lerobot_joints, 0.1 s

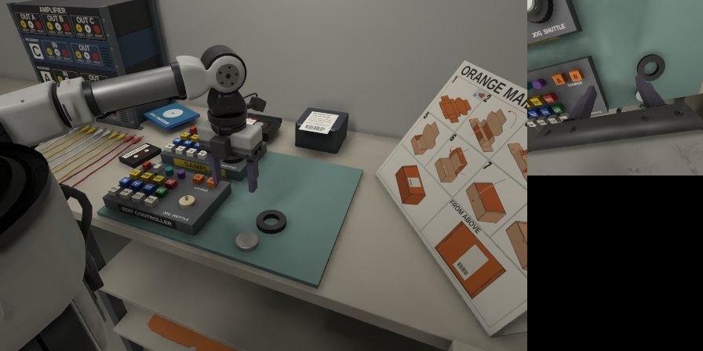R joints -75 90 85 115 89 95 -47, 666 138 71, 0 0 -100, 12 -99 0, 70. Torso joints 584. Base. Camera 227 -218 470, 69 45 -57, 52 -85 -4
{"j1.pos": -75.1, "j2.pos": 89.5, "j3.pos": 85.2, "j4.pos": 114.6, "j5.pos": 88.7, "j6.pos": 94.6, "j7.pos": -46.7, "grip.pos": 64, "t1.pos": 584.3, "forward.pos": 0.0, "left.pos": 0.0, "turn_left.pos": 0.0}

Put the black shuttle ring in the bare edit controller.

{"j1.pos": -69.5, "j2.pos": 88.4, "j3.pos": 86.6, "j4.pos": 117.2, "j5.pos": 90.0, "j6.pos": 93.7, "j7.pos": -54.7, "grip.pos": 64, "t1.pos": 580.2, "forward.pos": 0.1, "left.pos": 0.0, "turn_left.pos": 0.0}
